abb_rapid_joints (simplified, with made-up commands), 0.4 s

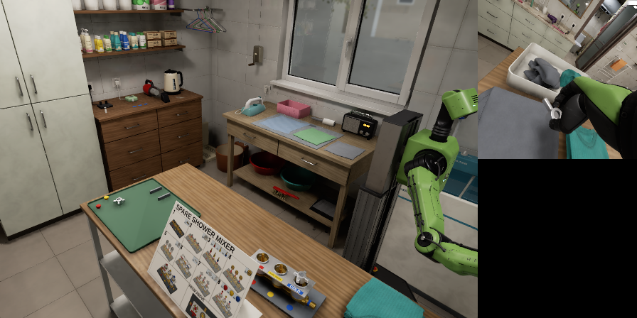R joints 48 53 67 -109 62, 464 -658 1000, 0 0 -100, -20 -98 0, 22, tips 14 28 124, 23 65 125, 6 65 126, -10 43 56. Torso joints 637. Base. Camera 360 -1453 1775, -64 61 -47, 67 74 3
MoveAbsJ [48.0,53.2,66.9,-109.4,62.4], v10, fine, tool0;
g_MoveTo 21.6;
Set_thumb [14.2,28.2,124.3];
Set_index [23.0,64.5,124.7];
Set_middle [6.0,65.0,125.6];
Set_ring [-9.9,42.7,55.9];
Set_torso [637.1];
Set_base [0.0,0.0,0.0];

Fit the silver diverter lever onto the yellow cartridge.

MoveAbsJ [48.0,53.3,67.1,-109.5,62.3], v500, fine, tool0;
g_MoveTo 6.8;
Set_thumb [15.6,47.7,118.2];
Set_index [22.5,56.7,123.2];
Set_middle [5.9,53.8,121.5];
Set_ring [-9.9,41.9,56.3];
Set_base [-20.4,2.1,-12.2];
